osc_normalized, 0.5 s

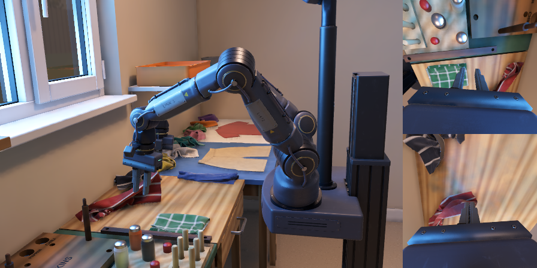R 582 -1 897, 14 0 -99, -96 -26 -13, 1. L 517 305 922, 14 0 -99, 98 -17 13, 24. Base. Camera 41 1355 1353, 25 -94 -23, -97 -25 -4

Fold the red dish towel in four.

[-0.117, 0.022, 0.240, -0.002, 0.003, -0.127, 1.00, 0.000, 0.000, 0.000, 0.000, 0.000, 0.000, 0.57, 0.000, 0.000, 0.000]
